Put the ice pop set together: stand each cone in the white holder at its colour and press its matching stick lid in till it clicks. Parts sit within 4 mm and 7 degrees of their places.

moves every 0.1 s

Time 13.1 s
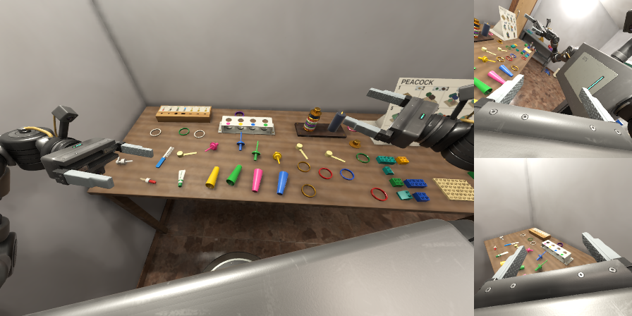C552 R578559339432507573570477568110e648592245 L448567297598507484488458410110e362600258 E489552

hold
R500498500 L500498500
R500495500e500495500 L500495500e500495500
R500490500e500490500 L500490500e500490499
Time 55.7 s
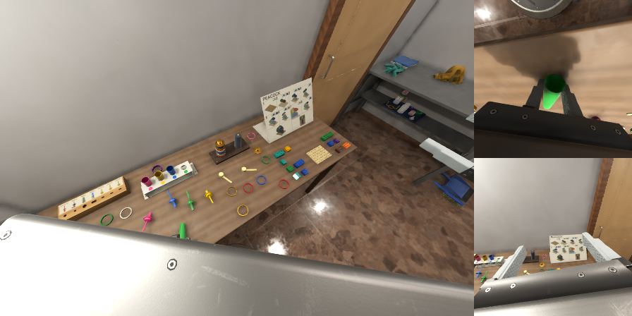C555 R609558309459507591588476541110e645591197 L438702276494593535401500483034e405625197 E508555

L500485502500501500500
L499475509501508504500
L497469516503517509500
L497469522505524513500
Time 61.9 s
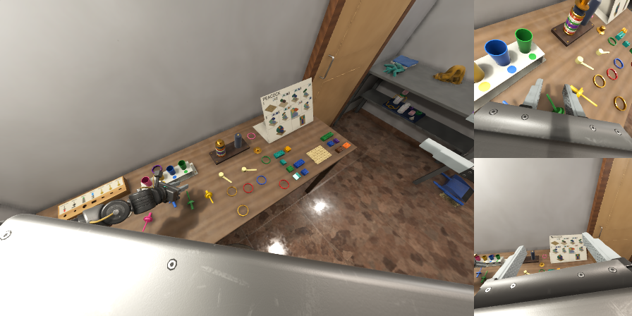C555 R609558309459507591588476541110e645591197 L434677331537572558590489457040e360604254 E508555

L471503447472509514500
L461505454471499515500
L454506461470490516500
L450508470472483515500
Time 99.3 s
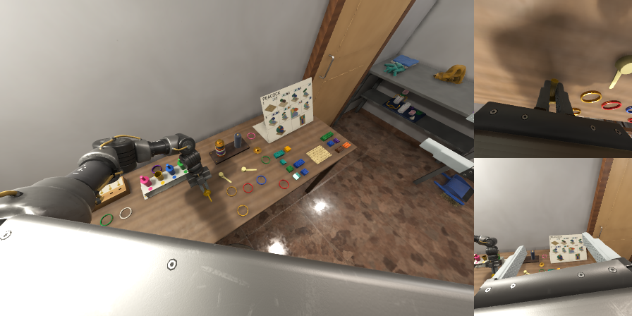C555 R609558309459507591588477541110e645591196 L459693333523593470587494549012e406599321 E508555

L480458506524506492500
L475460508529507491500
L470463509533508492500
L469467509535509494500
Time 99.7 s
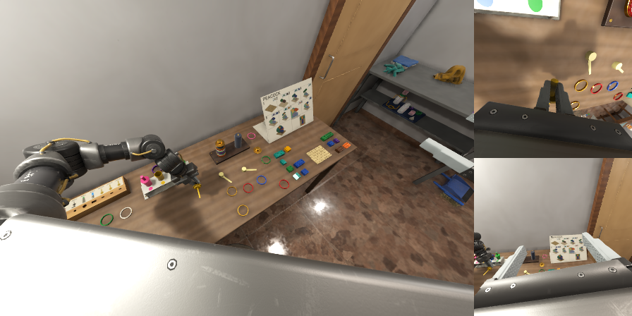C555 R609558309459507591588476541110e645591197 L449677336531595507589468531012e379589309 E508555

L467470509536509496500
L464473508536508497500
L462475508536507499500
L460477508536505502500
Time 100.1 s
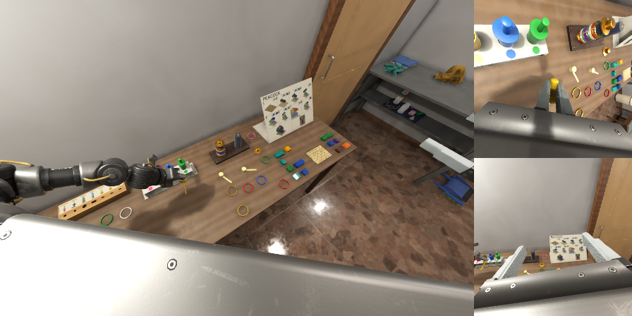C555 R609558309459507591588476541110e645591197 L434666340537580548590457502012e357582287 E508555

L459479509536504504500
L456481510537503506500
L453482511538502508500
L453484510538500509500
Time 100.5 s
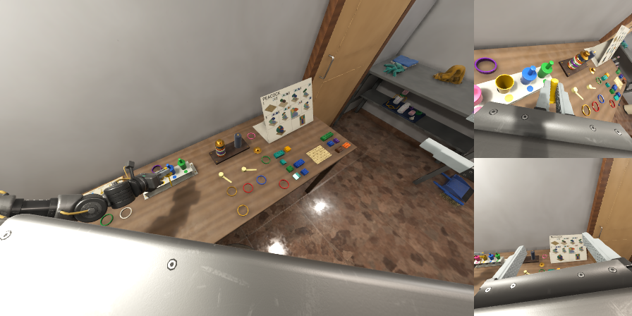C555 R609558309459507591588476541110e645591197 L419659343534555576593468482012e350580271 E508555

L454487510537498510500
L458490510534496510500
L467495510529496510500
L477500511523496509500
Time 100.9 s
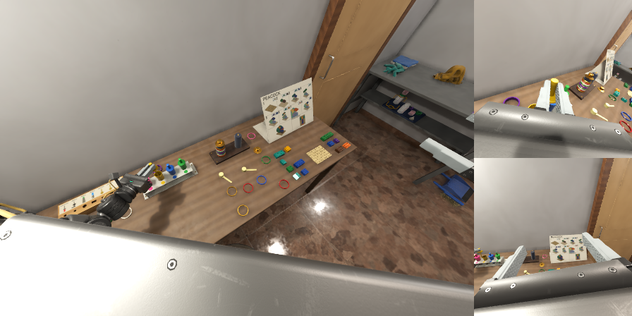C555 R609558309459507591588476541110e645591197 L401654348526516595597493475012e354591266 E508555

L487503510516497506500
L495504509509498503500
L499504505
hold
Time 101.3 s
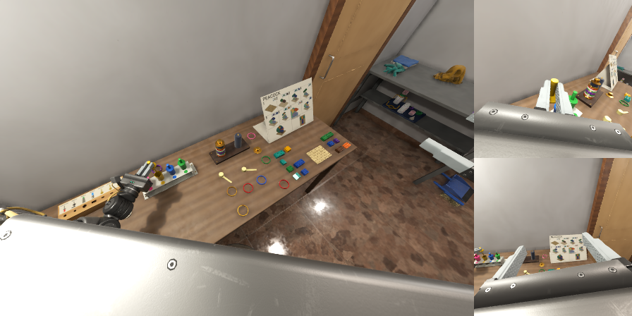C555 R609558309459507591588477541110e645591197 L399655351523505597597500477012e358599266 E508555

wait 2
L500500500
hold
L500504500
L500508499
L499515499
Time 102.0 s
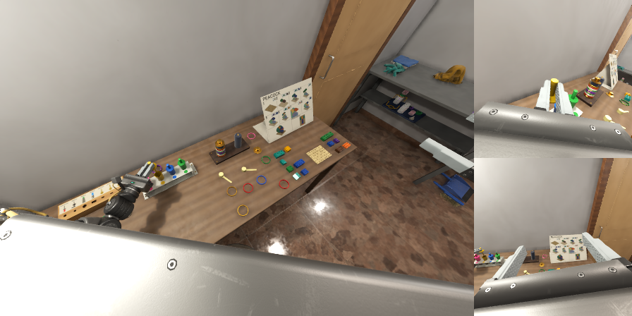C555 R609558309459507591588476541110e645591197 L399657351523506597597500477012e359600266 E508555

L499521500
L500525500
L500525500
L500522500
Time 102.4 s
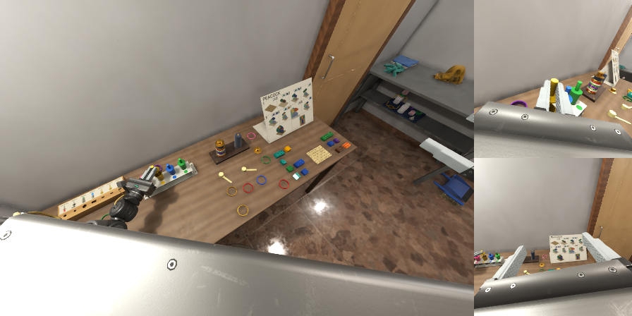C555 R609558309459507591588476541110e645591197 L399666351523505597597500477012e364608265 E508555

L500519499
L500514499
L501511500
L500509500499499500500
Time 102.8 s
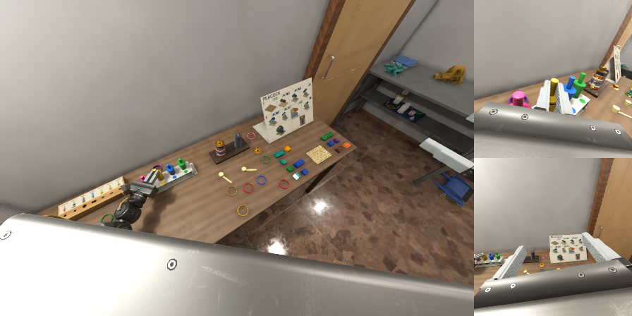C555 R609558309459507591588476541110e645591197 L399672351523505597597500477012e368613264 E508555

L500509500
L500511499497500501500
L501514500
hold
